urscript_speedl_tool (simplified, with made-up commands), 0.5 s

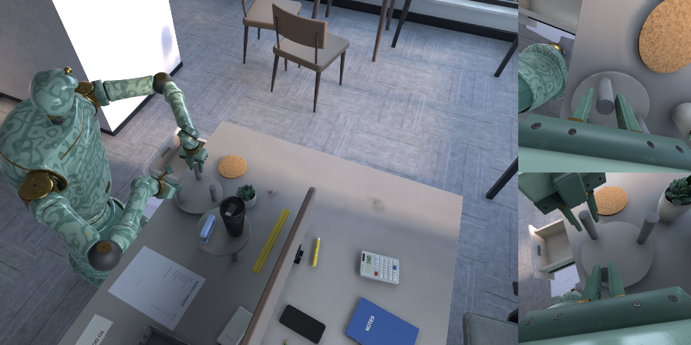R -339 1188 868, 38 75 54, 82 0 -58, 12. L -282 1222 997, 0 100 0, 95 0 -31, 37. Base. Camera 2053, 0 78 62, 100 1 0

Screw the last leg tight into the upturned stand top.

right: speedl(in_tool([0.000, 0.000, 0.000, 0.00, 0.00, 0.00]), a=5)
right: rq_move(226)
left: speedl(in_tool([0.001, -0.001, 0.000, 0.00, 0.01, -1.83]), a=5)
left: rq_move(170)
set_base([0.000, 0.000, 0.000])
